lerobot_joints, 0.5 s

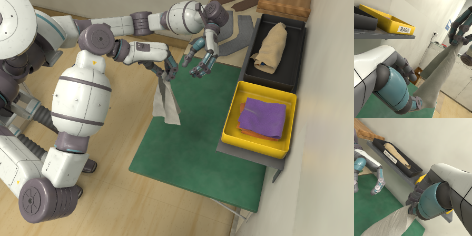R joints 129 26 -55 113 58 -93 53, 706 71 1208, 29 13 -95, 87 39 32, 0, tips 20 52 153, 32 65 155, 6 64 154. L joints 95 50 -32 84 127 -83 7, 740 246 1076, -50 -68 -54, -74 66 -14, 40, tips 22 -28 153, 30 -88 154, 6 -89 155. Torso joints 289. Base. Camera 962 -535 1918, -19 53 -83, 95 32 -1
{"right_j1.pos": 128.8, "right_j2.pos": 25.9, "right_j3.pos": -55.1, "right_j4.pos": 113.0, "right_j5.pos": 58.5, "right_j6.pos": -92.6, "right_j7.pos": 53.1, "right_grip.pos": 0, "right_thumb_x.pos": 20.0, "right_thumb_y.pos": 52.2, "right_thumb_z.pos": 153.2, "right_index_x.pos": 31.8, "right_index_y.pos": 64.6, "right_index_z.pos": 155.3, "right_middle_x.pos": 6.1, "right_middle_y.pos": 64.2, "right_middle_z.pos": 154.0, "left_j1.pos": 95.1, "left_j2.pos": 50.1, "left_j3.pos": -31.8, "left_j4.pos": 84.3, "left_j5.pos": 126.8, "left_j6.pos": -83.3, "left_j7.pos": 6.9, "left_grip.pos": 34, "left_thumb_x.pos": 21.6, "left_thumb_y.pos": -27.5, "left_thumb_z.pos": 153.3, "left_index_x.pos": 29.7, "left_index_y.pos": -88.2, "left_index_z.pos": 154.2, "left_middle_x.pos": 6.1, "left_middle_y.pos": -88.6, "left_middle_z.pos": 154.7, "t1.pos": 289.4, "forward.pos": 0.0, "left.pos": 0.0, "turn_left.pos": 0.0}

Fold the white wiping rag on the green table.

{"right_j1.pos": 126.9, "right_j2.pos": 27.7, "right_j3.pos": -51.8, "right_j4.pos": 112.0, "right_j5.pos": 64.6, "right_j6.pos": -86.9, "right_j7.pos": 43.0, "right_grip.pos": 0, "right_thumb_x.pos": 24.4, "right_thumb_y.pos": 79.2, "right_thumb_z.pos": 141.8, "right_index_x.pos": 28.8, "right_index_y.pos": 45.6, "right_index_z.pos": 146.5, "right_middle_x.pos": 6.7, "right_middle_y.pos": 56.9, "right_middle_z.pos": 150.4, "left_j1.pos": 94.0, "left_j2.pos": 50.1, "left_j3.pos": -32.8, "left_j4.pos": 85.6, "left_j5.pos": 128.1, "left_j6.pos": -78.8, "left_j7.pos": 10.5, "left_grip.pos": 33, "left_thumb_x.pos": 21.5, "left_thumb_y.pos": -28.0, "left_thumb_z.pos": 153.1, "left_index_x.pos": 29.6, "left_index_y.pos": -88.1, "left_index_z.pos": 154.2, "left_middle_x.pos": 6.1, "left_middle_y.pos": -87.7, "left_middle_z.pos": 154.7, "t1.pos": 288.7, "forward.pos": -0.2, "left.pos": 0.0, "turn_left.pos": 0.0}
